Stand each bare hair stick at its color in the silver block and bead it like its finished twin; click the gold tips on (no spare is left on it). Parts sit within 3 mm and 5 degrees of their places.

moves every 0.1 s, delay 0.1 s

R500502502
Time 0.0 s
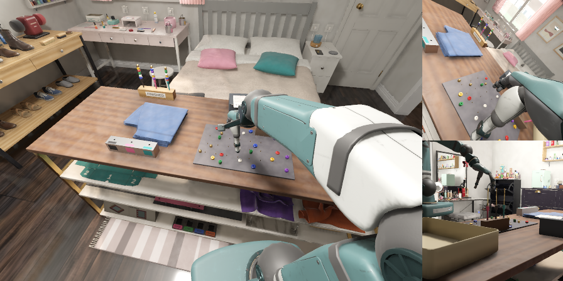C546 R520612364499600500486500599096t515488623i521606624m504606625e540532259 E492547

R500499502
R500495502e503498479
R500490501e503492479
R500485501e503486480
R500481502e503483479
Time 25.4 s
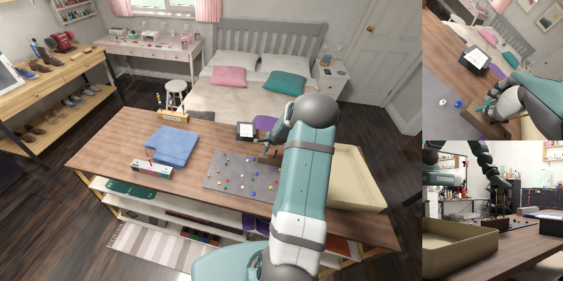C546 R573681413500600500525500597007t516532625i525554626m507554626e555563335 E492547

Rt501511497i498498498m499496498
Rt501509498
Ri499498499
Ri500497499
hold
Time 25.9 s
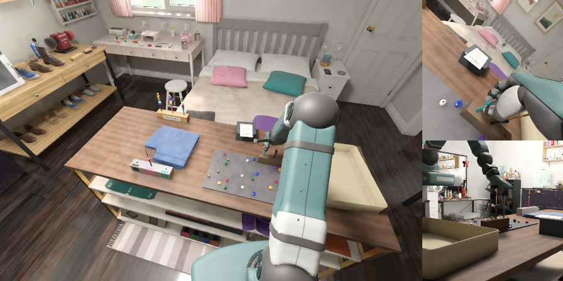C546 R573682413500600500525500597005t516534624i524555625m506554626e555563335 E492547

hold
R495488503
R495473503
R492461502
R487457502499499500500
R470469499499495499500
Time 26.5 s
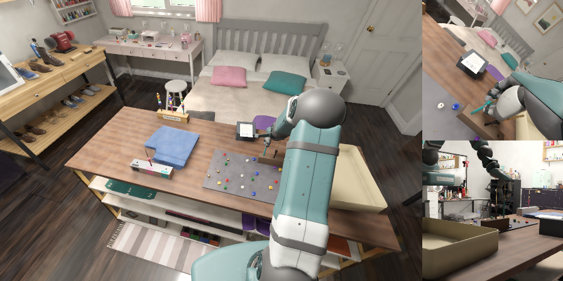C546 R572668413500600501524499597005t516535624i524555625m506554626e552554328 E492547

R453486496500492499500
R444497495500491499500
R442502495500490500500
R442504494500490500500t499507498m500495497
R442504494500489500500t499508498i499496499
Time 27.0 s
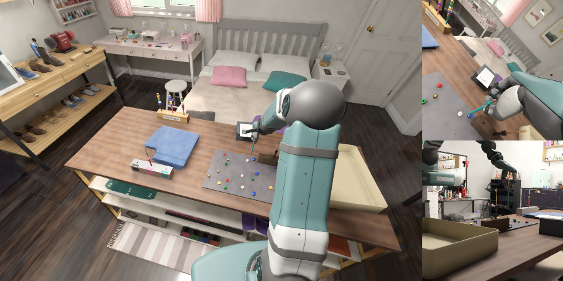C546 R549662409501600501508499600005t516535624i524555625m506554626e542549323 E492547

R442503494500489500500t499509497
R442504494500489500500
R442504493500489500500
R443503493500489500500t500509497m500494497
R444503493501489500500
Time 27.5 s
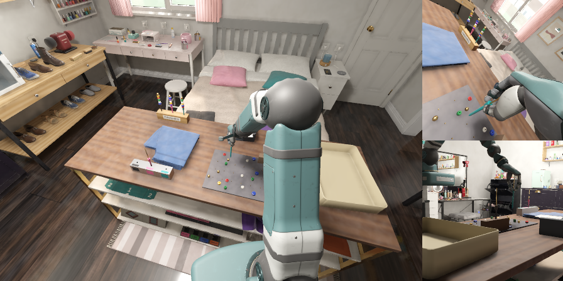C546 R522663405501600501490499599004t515535624i524554625m506554625e533548322 E492547

R444503493501489501500
R445504493500489501500
R446504493500489500500
R446504494500489500500
R446503494500489501500
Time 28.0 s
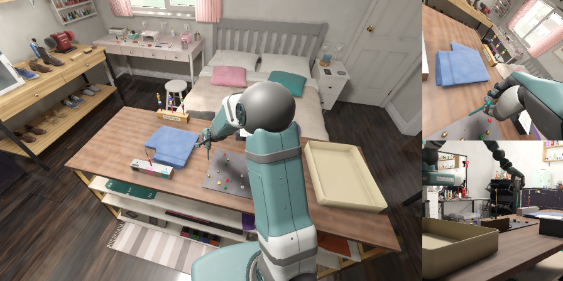C546 R490665400500600503467498594004t515535624i524554625m507554625e520550322 E492547

R447503493500489501500
R448503493500489501500
R448503494500489501500
R449504494500490501500t500508498m499495498
R451503495501490501500t500509497m499494497
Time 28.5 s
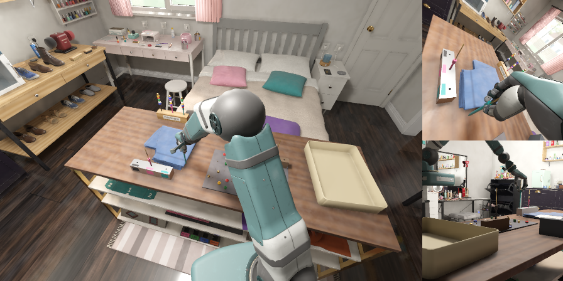C546 R464665396500600503451497587004t515535624i524554625m507554625e510553321 E492547

R456503496500491501500
R466503498500493501500
R477503500500495501500t500507498m500495498
R488502501t500506499i499498499m500496498
R495501502500498501500
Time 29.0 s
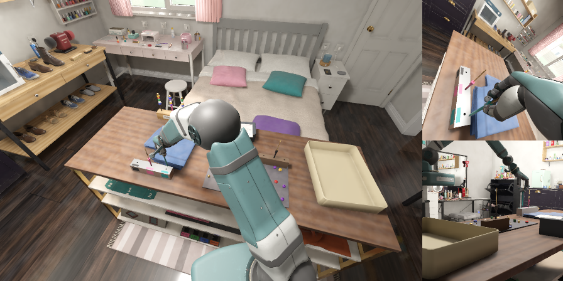C546 R441666392500600504439497579004t515535624i524554625m506554625e500559321 E492547

R499501504500499501500
Rt500507498
hold
R505501506
hold
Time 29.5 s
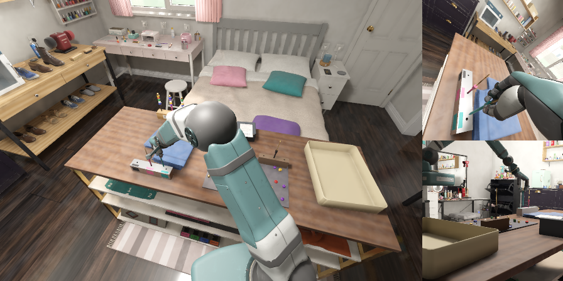C546 R439666391499600504438496579005t515535624i524555625m506554625e500559321 E492547

hold
R505501506
R507501506
R509501507
R509502507
R508502506
R507501506
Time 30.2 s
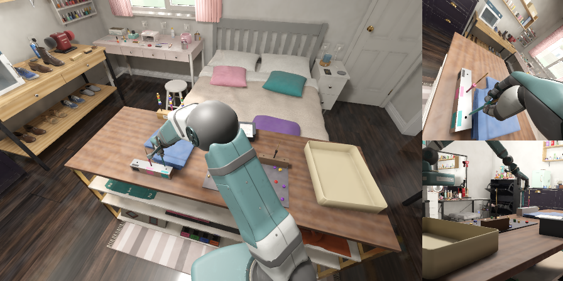C546 R440666392499600505439496579005t515535624i524555625m506554625e500559321 E492547

hold
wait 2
R504502506
R504503506499500500500
R504504506498501500500
R504505506498501501500
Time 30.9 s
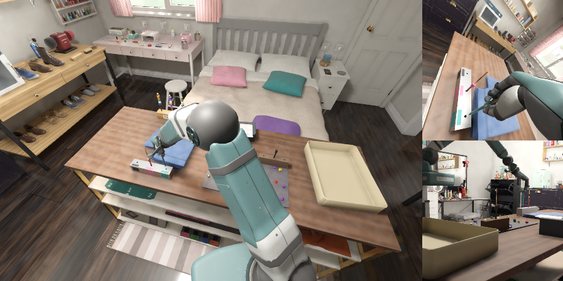C546 R441667392500600504439497579005t515535624i524555625m506554625e500559321 E492547

R504504506
R505504506498501501500
R505505506
R504506506
R504507506499500500500
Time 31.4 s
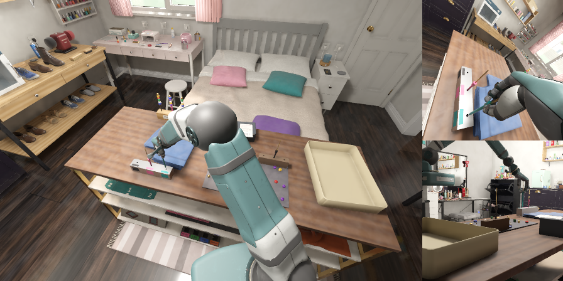C546 R441668392499600502441498581005t515535624i524555625m506554625e500560322 E492547

R504507505
R504506505
R504506505
R505507506
R505507506
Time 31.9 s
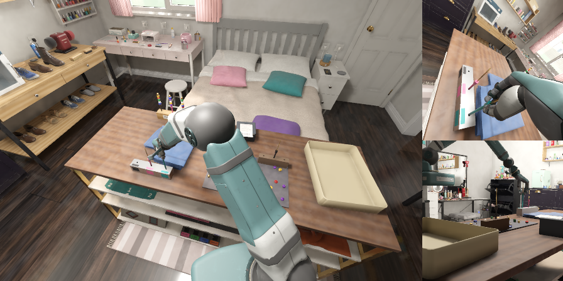C546 R441671392499600501441499581005t515535624i524555625m506554625e499562323 E492547

R504506505
R504504505
hold
hold
R504508506
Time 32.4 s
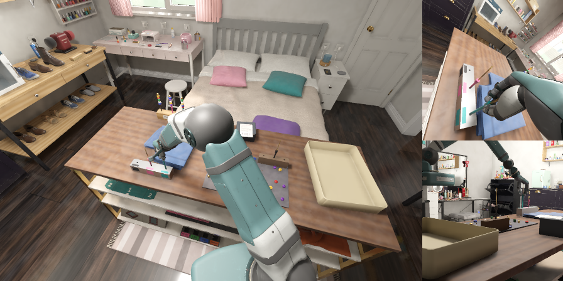C546 R441673392499600501441499581005t515535624i524555625m506554625e499562324 E492547

R504515505
R504518505
R504518505
R504517506
R504515506
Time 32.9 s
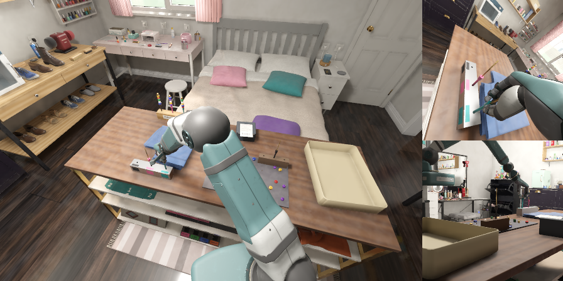C546 R441679392499600501441499581005t515535624i524555625m506554625e497566326 E492547

R505510505
hold
hold
hold
R504500506t500505498i500499499m500496498
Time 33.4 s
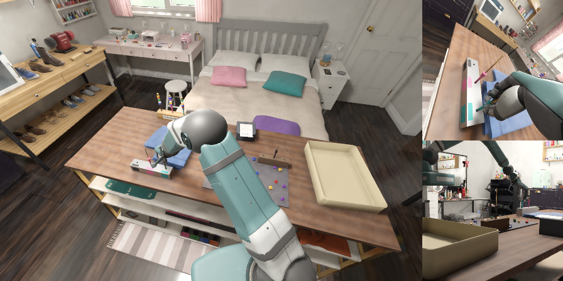C546 R441683392499600501441499581005t515535624i524555625m506554625e496568327 E492547

R504497506t500502500i500499500m500499500
R504486505t500499500i500501500m500501500
R504473505t500497500i500503500m500503500
R504461505t500495500i500505500m500505500
R505453506t500483499i502519499m500520499
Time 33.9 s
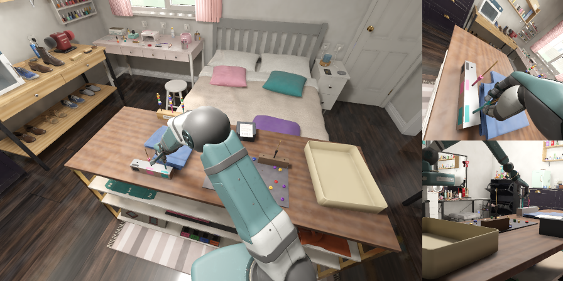C546 R441674392499600501441498581009t515532624i524557625m507556626e499561323 E492547

R510451506499501500500t500482500i500521500m500522500
R518455507499502500500t500487500m500517500
R534473509499505500500
R549491511499507500500t500499500i499502500
R557500512499508500500
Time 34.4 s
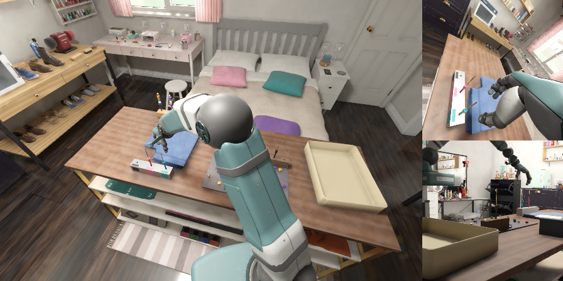C546 R447653393499600501444499583047t515516624i524578625m507578626e507551317 E492547

R558502512500509500500
R558503512500509500500
R558503512500510500500
R559504511499510500500
R559503511499510499500
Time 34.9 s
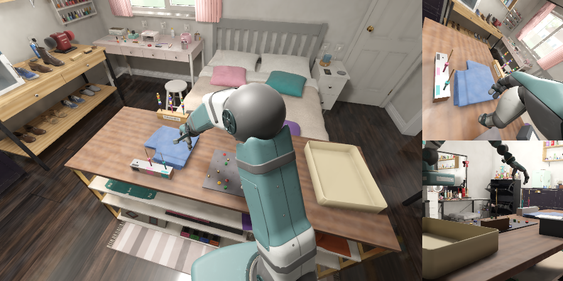C546 R479654396499600501462499592048t515515624i524578625m507578626e520545315 E492547

R558503510499510499500
R557503510500510500500
R557503510500511500500
R557503510500511499500
R557503510500511499500
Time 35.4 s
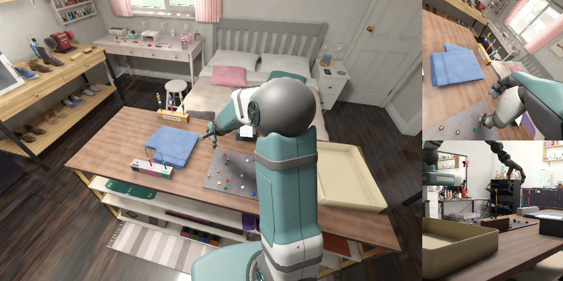C546 R508655400500600501481499598048t515515624i524578625m507578626e530544315 E492547

R556503509500511499500
R555503509500511499500
R555503509500511499500
R555503509500511499500
R554503508499511499500
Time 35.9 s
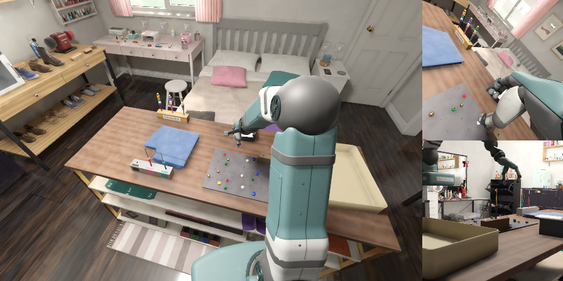C546 R537655404500600501501499600048t515515624i524578625m507578626e540544317 E492547

R552503508499511499500
R552502509500511499500
R552502509500511499500
R551503508500510499500
R549503508500510499500
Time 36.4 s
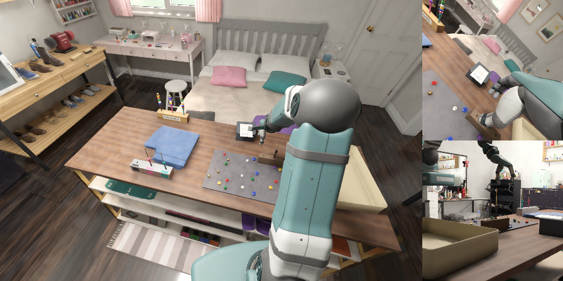C546 R566656407500600500521500598048t515515624i524578625m507578626e550547320 E492547

R544503508500509499500
R533502508500507499500
R522502506500505499500
R512502505500503499500
R504502505
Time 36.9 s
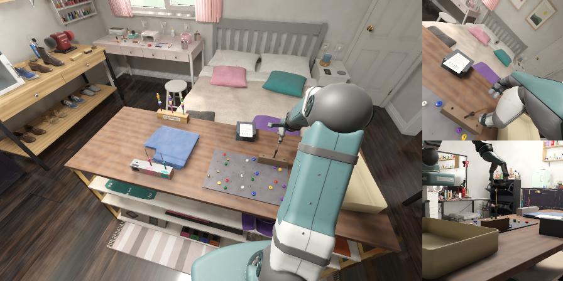C546 R586657409500600500533500594048t515515624i524578625m507578626e557551322 E492547

R499502504
R496501504
hold
hold
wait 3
R492501503
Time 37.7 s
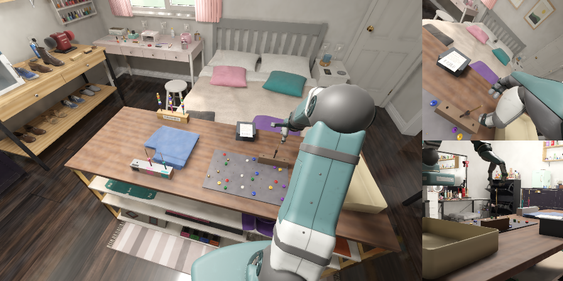C546 R588657409501600500533500594048t515515624i524578625m507578626e557551322 E492547

R490502503
R489502503
R490502503
hold
hold
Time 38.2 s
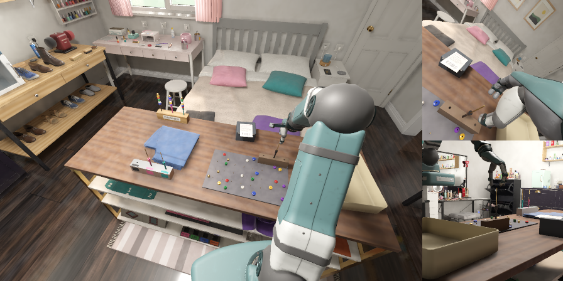C546 R586657409500600500533500594048t515515624i524578625m507578626e556550322 E492547

R494503505t500502500i500499500m500498500
R494516505t500506500i500495500m500495500
R494530505m500495500
R494543506i500496500m500494500
R494549506t500504500i500496500m500494500
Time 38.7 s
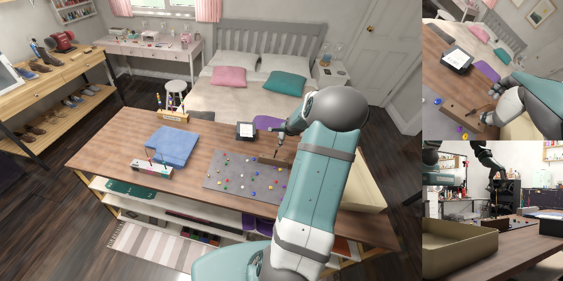C546 R586665409500600500533500594039t515520624i524574625m507574626e558553325 E492547

R495543504t500504500i500496500m500494500
R495532503i500496500m500494500
R494518503t500504500i500496500m500494500
R494507504t500504500i500496500m500494500
Rt500504500i500496500m500494500
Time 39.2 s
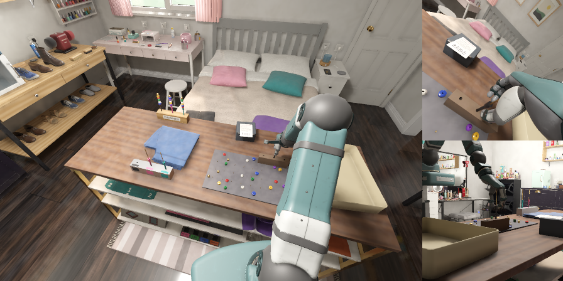C546 R586682409500600500533500594025t516526624i524568625m507564626e561563334 E492547

Rt500504500i500496500m500494500
Rt500504500i500496500m500494500
Rt500505500i500496500m500494500
Rt499505500i500496500m500494500
Rt499505500i500496500m500494499
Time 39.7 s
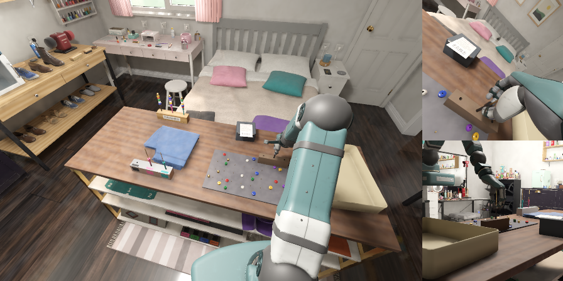C546 R586682410500600500533500594012t516532625i524562625m507555626e561563333 E492547

Rt499500500i500496500m500498499
Ri500495500
Ri500495500
Ri500495500
Ri500495500
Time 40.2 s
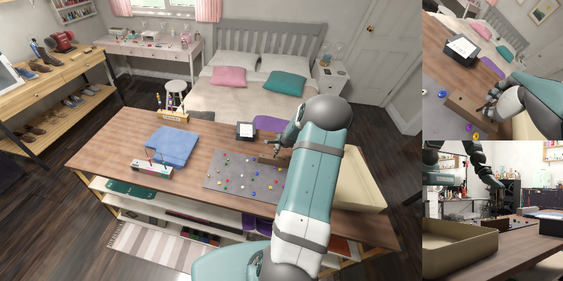C546 R586682409500600500533500594009t515531625i524555625m507554625e561563333 E492547

Rt500503500i500498500
Rt501507499i500499499m499497499
Rt501508498
Ri499499499m499496498
Rt500507498i499497499m500495498
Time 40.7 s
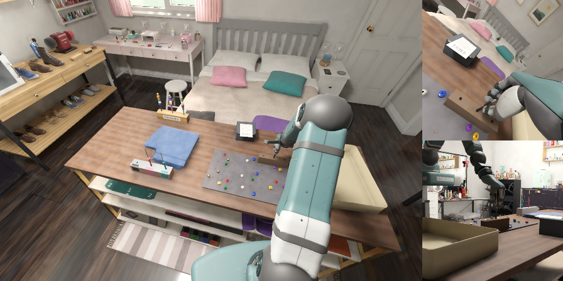C546 R586682409500600500533500594005t516534624i524554625m506554626e561563333 E492547

hold
Rt500507498i499496499
Rm500495498
R495499504t500508498
R495487504
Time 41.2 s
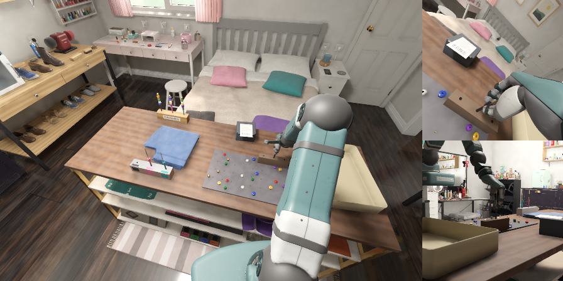C546 R586682409500600500533500594005t516533624i523553625m507554626e561563333 E492547

R494473504m499494497
R490461503499500500500t499509497
R483456503499499500500
R466468503500495499500
R449484503500492499500
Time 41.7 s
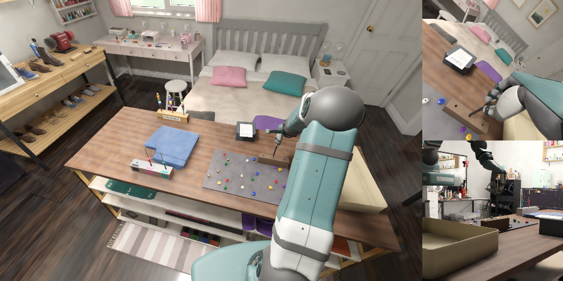C546 R580663409500600501529499596004t515534624i523553625m506553626e555552324 E492547

R441495502500490499500
R439498502500490500500t500510497m500494497
R439500501500490500500
R438500501500489500500
R438500501500489500500
